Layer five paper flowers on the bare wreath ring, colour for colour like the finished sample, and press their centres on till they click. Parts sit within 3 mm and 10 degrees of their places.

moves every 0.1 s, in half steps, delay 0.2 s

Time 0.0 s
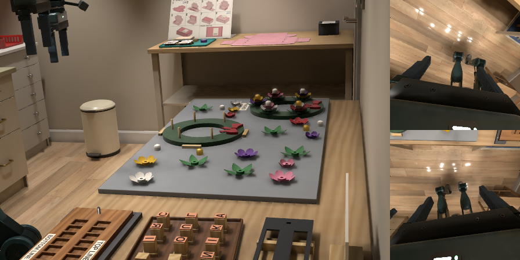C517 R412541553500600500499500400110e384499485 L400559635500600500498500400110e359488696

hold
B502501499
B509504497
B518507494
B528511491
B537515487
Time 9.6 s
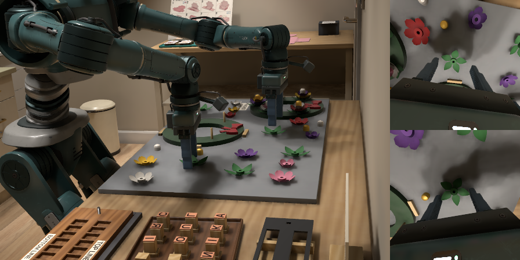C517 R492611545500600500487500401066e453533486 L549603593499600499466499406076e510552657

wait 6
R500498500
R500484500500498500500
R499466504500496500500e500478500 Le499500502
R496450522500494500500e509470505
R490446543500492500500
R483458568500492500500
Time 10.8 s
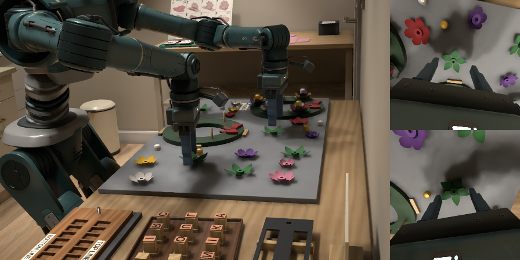C517 R492607545501600500488501401066e453531486 L549603592499600499466499406076e510552657

R480474584500492500500
R477484594500490503500
R475488597502490501500
R475492597500492500500
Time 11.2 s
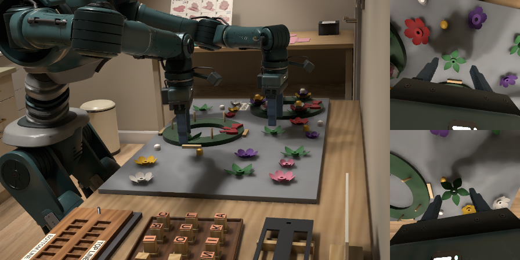C517 R489598560501600500495500400066e463527494 L549603592499600499466499406076e510552657

R476496596500492500500e560498580
R482500582500490500500
R483506563502490501500
R490510538
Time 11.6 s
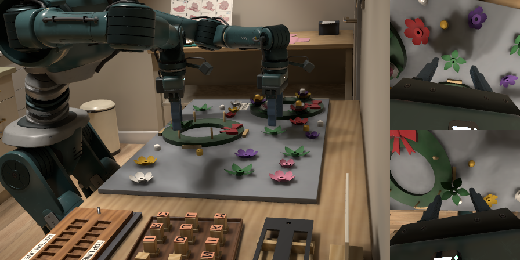C517 R484597580500600500501500400066e475527510 L549603592499600499466499406076e510552657

R495512516500496500500
R499508504
R500504500
hold
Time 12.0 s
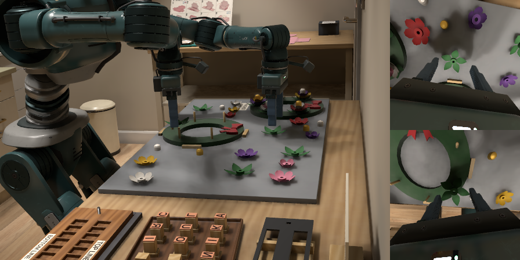C517 R482599587500600500506500400066e478528515 L549603592499600499466499406076e510552657

hold
hold
R501502498 L503520502
R501506498 L505538504500500497500
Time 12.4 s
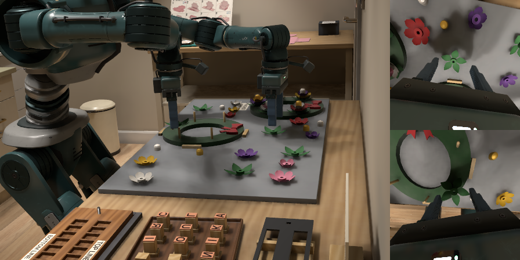C517 R482599587500600500506500400066e478528515 L549603592499600499466499406076e510552657

R503514500 L505540504
R502520501 L502528501500500500497
R500530500 L501516498500500500496
R498538499
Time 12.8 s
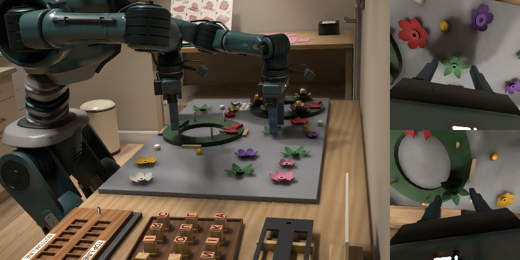C517 R483602587500600500506500400066e478530515 L550610593500600499466499406073e509555657

R500530500 L500502500500500500497
R499516502
L500500500500500500497
R500502500500500500510
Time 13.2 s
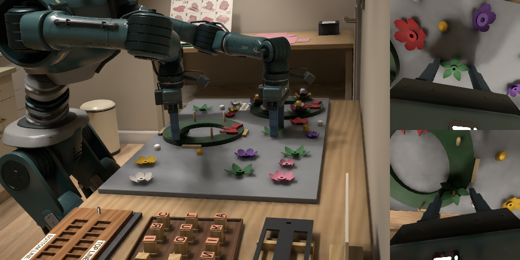C517 R482607587500600500506500400066e478533515 L550611593500600499466499406069e509555656

hold
hold
hold
hold
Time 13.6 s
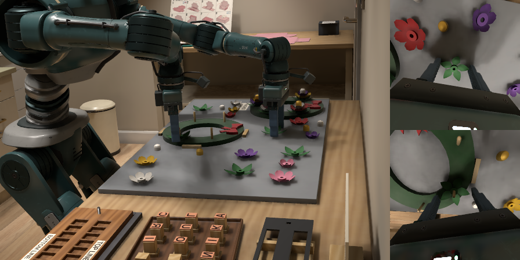C517 R482608587500600500506500400076e478534515 L550611593500600499466500406066e509555656

hold
R500498500
R500488500500502500500
R501476498500506500500
R506462489500514500500
R514458478500518500500
R531466451500520500500
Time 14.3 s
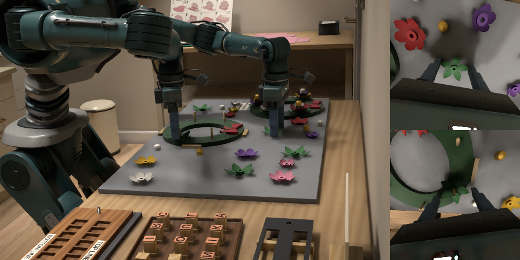C517 R483604586500600500503500400076e478531514 L550611593500600499466499406066e509555656

R548480426500520500500 L500498500
R559494412500522500500 L500484500
R559502409500522500500 L496468502500504500500
R557508410500520500500 L486452512500508500500
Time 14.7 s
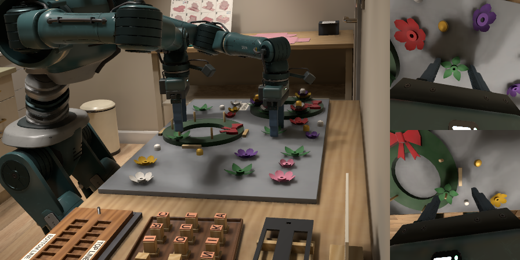C517 R490598575500600500488500401076e471528503 L550611593500600499465500406066e509555657

R557510410500520500500 L470446522500510500500
R557510410500520500500 L452456536500510500500
R559508409498520499500e473496473 L436472546500512500500e491510569
R559506409498520499500 L428484553500512500500
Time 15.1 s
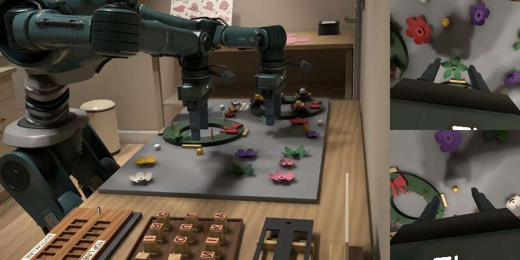C517 R500599559500600501475501403076e464528495 L547602595501600499461500408066e510552661

R560506410498522499500 L424490555500512503500
R557510410500522500500 L424494555500512503500
R557510415500520500500 L427496552502512501500
R543514432498520499500 L436502546502512501500
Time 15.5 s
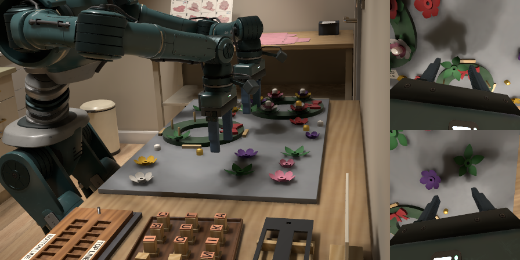C517 R514601537500600500459500409076e459529490 L530598607500600499453499412066e507554680

R529518457498520499500 L449508536502510501500
R513512480 L468512521499508502500
R505504494 L485512509499506502500
L498508503
